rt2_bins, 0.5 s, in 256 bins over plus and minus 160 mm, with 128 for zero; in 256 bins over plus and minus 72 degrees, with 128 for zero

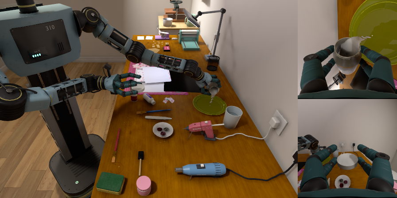R 449 206 291, 82 56 8, 56 -83 5, 47, tips 19 -32 131, 19 31 131, -19 32 131, -19 -32 131. L 574 668 111, 36 63 -69, -43 -54 -72, 53, tips 19 34 130, 19 -35 131, -19 -37 131, -19 36 131. Camera 949 -197 711, -57 54 -61, 69 72 -1

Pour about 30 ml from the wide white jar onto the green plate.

0 128 128 128 128 128 128 147 128 128 128 128 128 128 128 127 128 128 129 128 128 128 128 128 129 128 169 128 128 128 128 128 128 128 128 128 128 128 128
